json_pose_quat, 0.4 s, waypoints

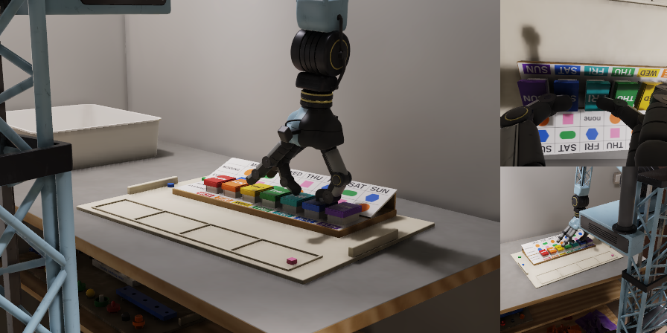R 592 -65 853, 2 8 -100, 9 99 8, 39, tips 0 -31 157, 30 122 159, 0 31 161, -30 124 157. Camera -505 -773 1199, 77 60 -22, 61 -79 0
{"arm": {"position": [0.592, -0.065, 0.853], "rotation": [0.007, 0.045, 0.998, 0.042], "gripper": 0.039, "thumb": [0.000, -0.031, 0.157], "index": [0.030, 0.122, 0.159], "middle": [0.000, 0.031, 0.161], "ring": [-0.030, 0.124, 0.157]}}

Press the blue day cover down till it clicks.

{"arm": {"position": [0.587, -0.061, 0.910], "rotation": [0.006, 0.044, 0.997, 0.060], "gripper": 0.075, "thumb": [0.000, -0.055, 0.175], "index": [0.030, 0.125, 0.157], "middle": [0.000, 0.043, 0.174]}}
